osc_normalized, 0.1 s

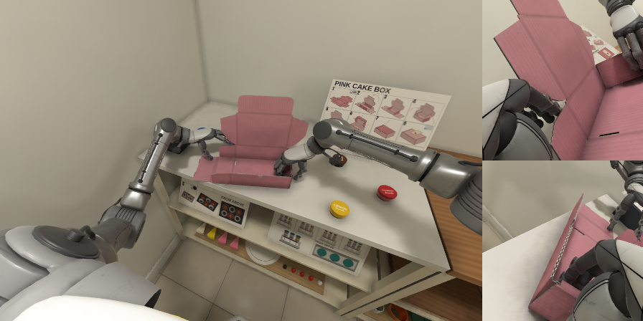R 642 66 895, 1 -4 -100, -26 96 -4, 36, tips 15 28 134, 25 79 136, 6 81 135, -12 82 131. L 656 377 903, 25 -44 -86, -67 56 -48, 95, tips 11 -2 135, 25 -112 135, 7 -113 135, -12 -113 131. Base. Head 25 43. Camera 130 36 1434, 66 30 -69, 42 -91 0

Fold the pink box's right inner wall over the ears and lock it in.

[-0.006, 0.007, 0.002, -0.011, -0.005, 0.019, 0.37, -0.004, 0.011, 0.000, 0.000, 0.000, 0.000, 0.000, 0.000, 0.000, 0.000, 0.000, 0.000, 0.000, 0.000, 0.000, 0.000, 0.000, 0.000, -0.97, 0.000, 0.000, 0.000, 0.000, 0.000, 0.000, 0.000, 0.000, 0.000, 0.000, 0.000, 0.000, 0.000, 0.000, 0.000, 0.000, 0.000]
